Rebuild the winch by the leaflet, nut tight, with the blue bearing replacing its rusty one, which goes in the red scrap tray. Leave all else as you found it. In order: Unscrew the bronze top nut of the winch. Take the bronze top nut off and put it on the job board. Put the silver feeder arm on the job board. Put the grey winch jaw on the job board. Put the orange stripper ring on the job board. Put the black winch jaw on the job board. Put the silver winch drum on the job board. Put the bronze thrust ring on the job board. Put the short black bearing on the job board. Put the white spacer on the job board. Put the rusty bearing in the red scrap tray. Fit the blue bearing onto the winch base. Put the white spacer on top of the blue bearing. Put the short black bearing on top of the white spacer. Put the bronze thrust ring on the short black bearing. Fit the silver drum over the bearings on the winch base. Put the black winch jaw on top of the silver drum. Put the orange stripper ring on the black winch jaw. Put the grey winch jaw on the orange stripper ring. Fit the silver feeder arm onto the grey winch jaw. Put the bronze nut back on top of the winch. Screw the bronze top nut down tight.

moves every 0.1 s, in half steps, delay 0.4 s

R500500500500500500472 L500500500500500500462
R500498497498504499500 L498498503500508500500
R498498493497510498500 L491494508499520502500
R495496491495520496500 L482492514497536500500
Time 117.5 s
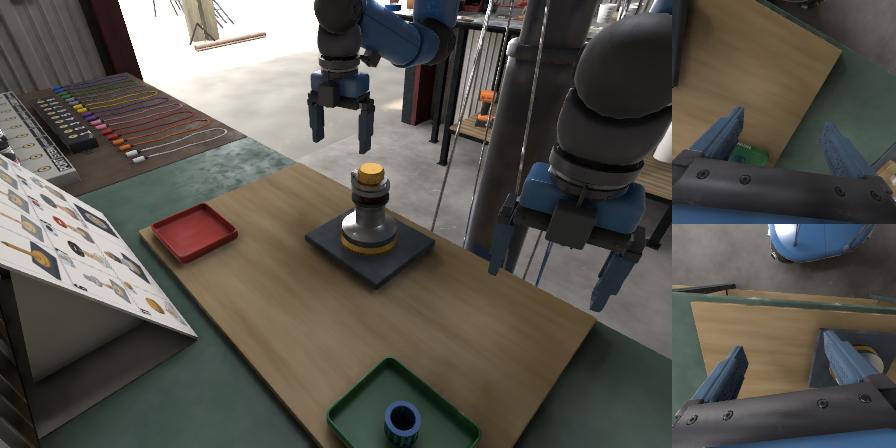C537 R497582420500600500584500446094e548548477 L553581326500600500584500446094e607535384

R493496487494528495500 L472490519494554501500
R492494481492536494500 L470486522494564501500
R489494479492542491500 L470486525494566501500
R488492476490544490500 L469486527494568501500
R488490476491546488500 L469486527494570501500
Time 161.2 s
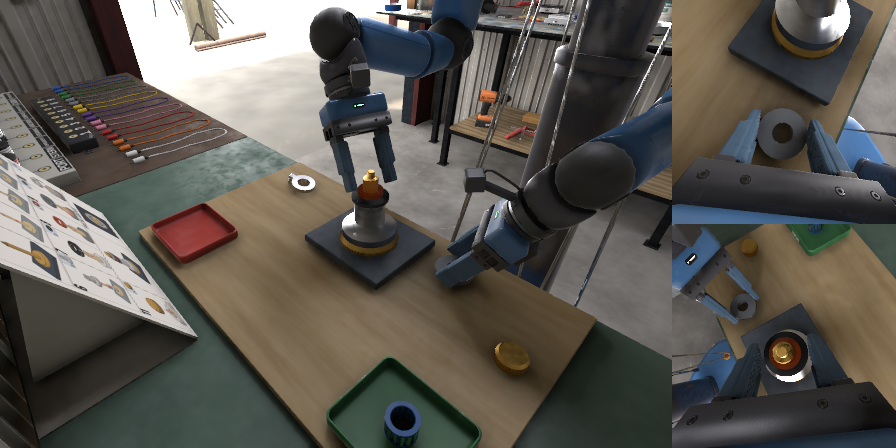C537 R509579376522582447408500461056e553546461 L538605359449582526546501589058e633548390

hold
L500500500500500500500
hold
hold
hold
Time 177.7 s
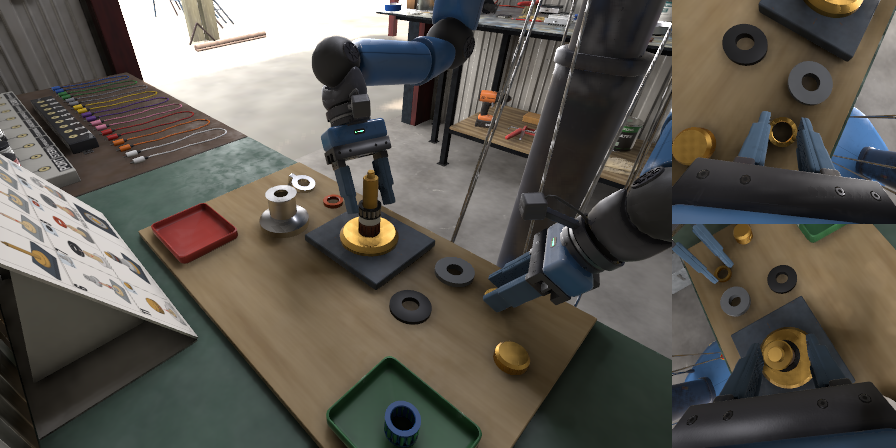C537 R509588376522582447408500461053e554546462 L551606345449582526546500589034e634548389

hold
hold
hold
hold
R500488500 L500496500
R500468500 L500488500
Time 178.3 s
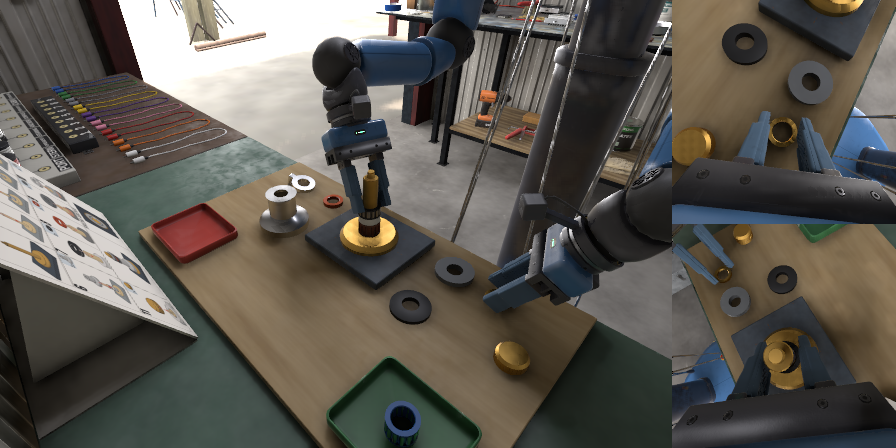C537 R509589375522582447408500461035e554546462 L551606345449582526546500589043e634548389

R500446500 L501478503500500500503
R500432500 L498466504
R500426500 L493458506
R500426500 L485454511
R494436504 L476456520
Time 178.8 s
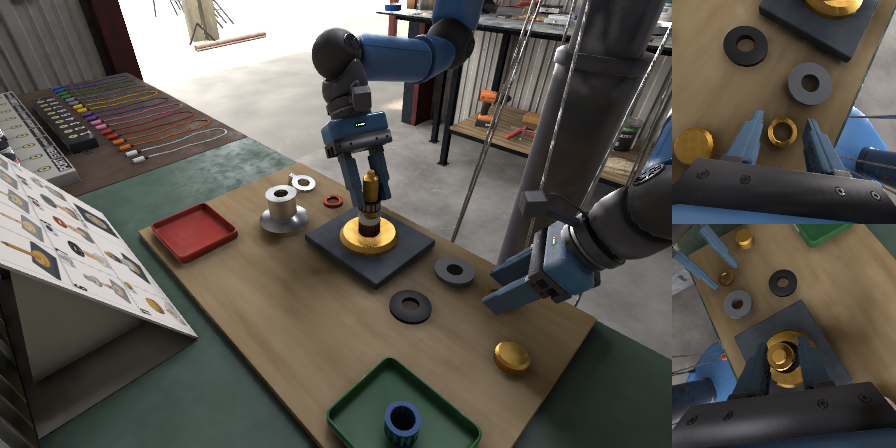C537 R509584375522582447408500461035e554546461 L551604345449582526546500589049e634548389

R482454512 L469460526
R461480525 L464464528
R440504540 L461470531
R428520547 L460476533
R424530550 L459478535
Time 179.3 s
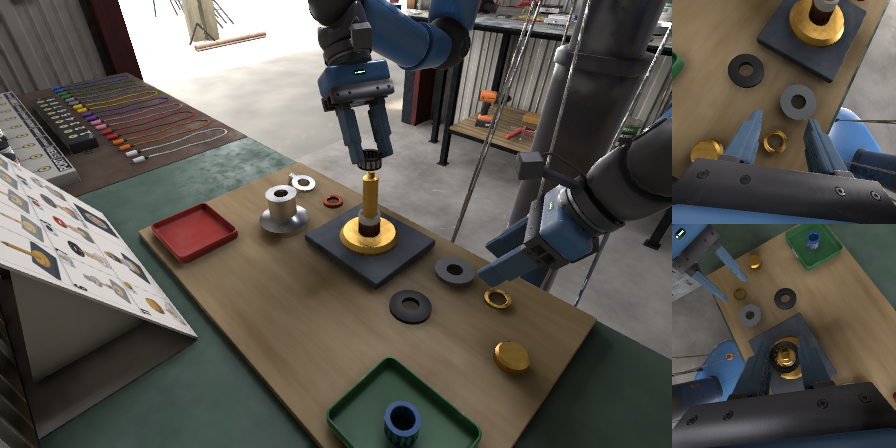C537 R508566376522582447408500461035e551545459 L547593349449582526546500589052e634548389

R423536552500500500500 L459478535
R424538550 L457482534
R425540549 L457486534
R427542549 L457486536
R427546549 L457488536
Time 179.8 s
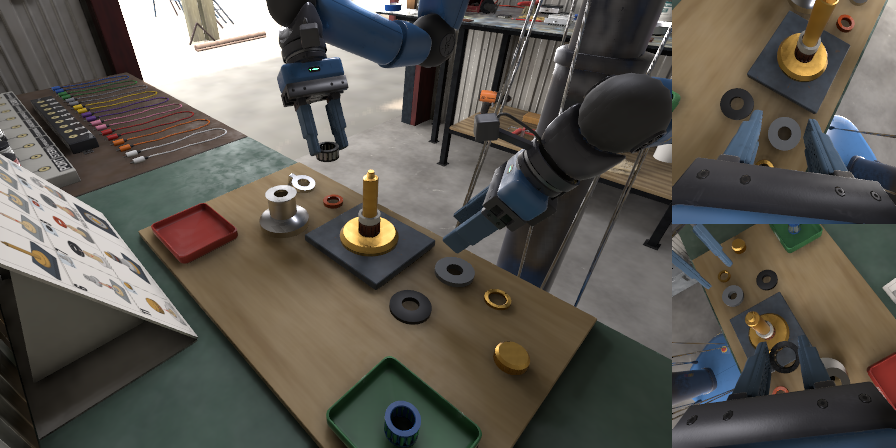C537 R491569388523582447408500461035e544544459 L536586358449582526546500589052e631547388

R428550547 L458492537
R432552547 L460494533
R436554544 L466498529
R448550536 L473500523
R463542526 L480502516
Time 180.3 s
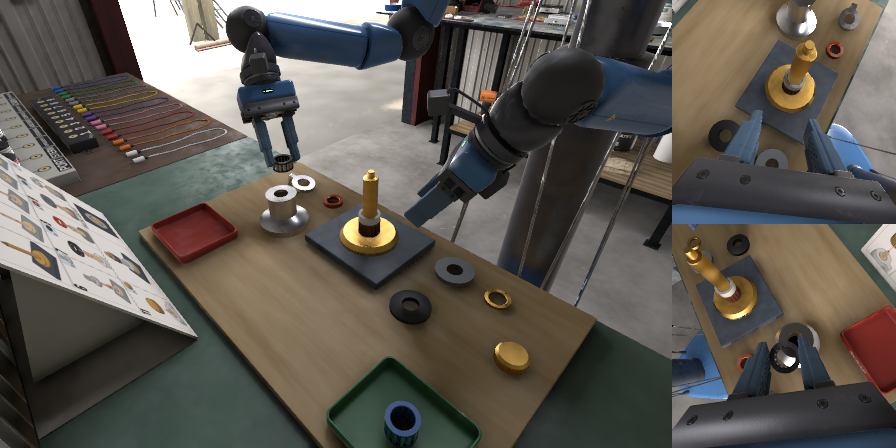C537 R470581401523582447408500461035e533541460 L524582367449582526546500589052e626547387

R479528513 L489500511
R493510506
hold
hold
hold
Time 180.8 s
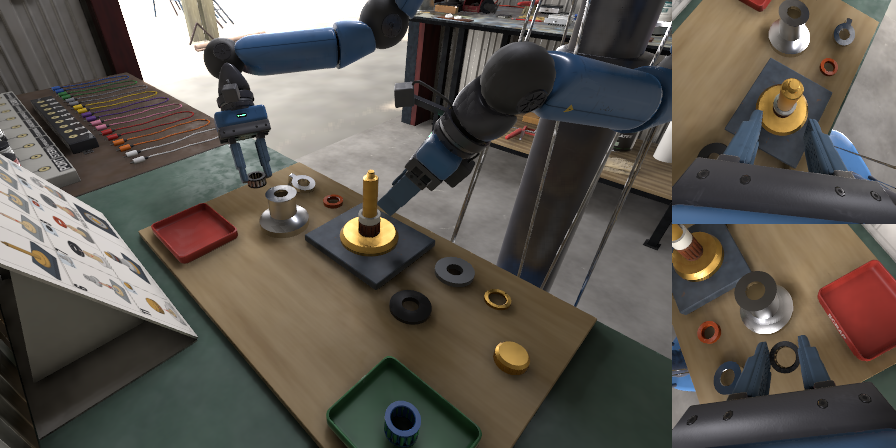C537 R456595411523582447408500461035e520535461 L516582374449582526546500589052e620546386

L500500500
R500502500 L497502501
R500514500 L486514507
R501526498 L473526512
R500532500 L467532516
R498530499 L467534516
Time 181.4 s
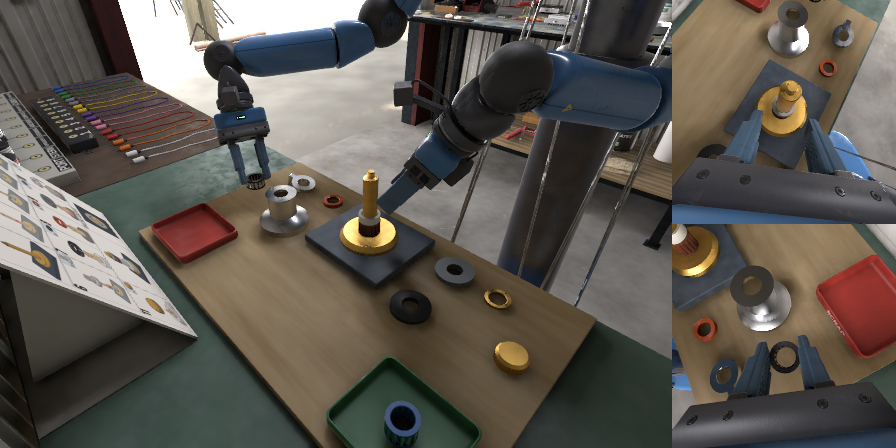C537 R456595411522582447408500461035e519535461 L516582374449582526546500589052e620546386

R498524499 L475526513
R500518500 L483518508
R502512501 L490510504
R502506501 L494506504
hold
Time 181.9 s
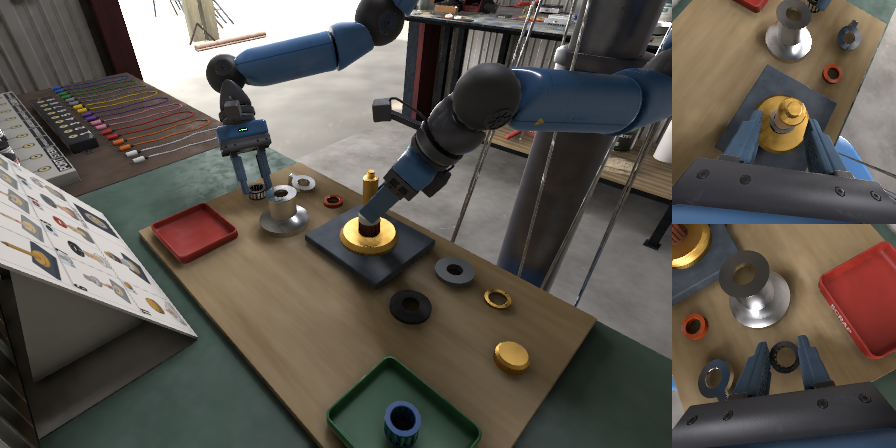C537 R456603411523582447408500461035e517533460 L508590378449582526546500589052e614544386

R500500500
R500500500500500500514 L500500500500500500473
hold
hold
hold
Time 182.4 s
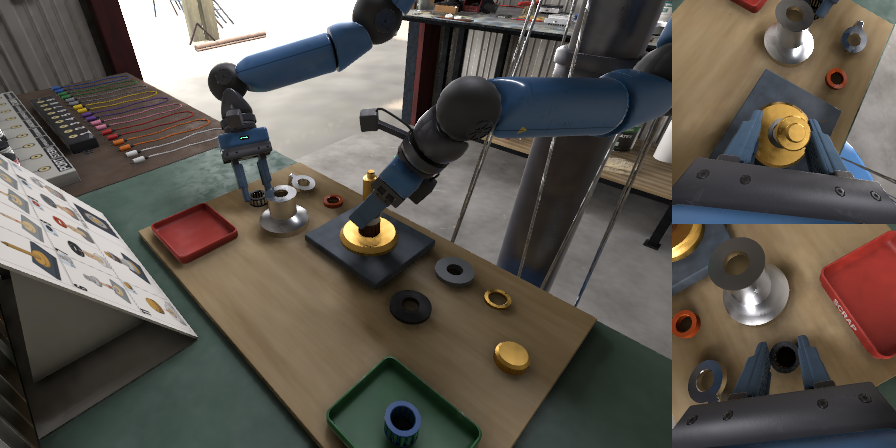C537 R456605411523582447408500461035e516533460 L506592379449582526546500589052e613544386

hold
hold
R500498500500500500504 L500496500
R500488500 L500474500
R502476501 L500450500
R504464500 L500430500
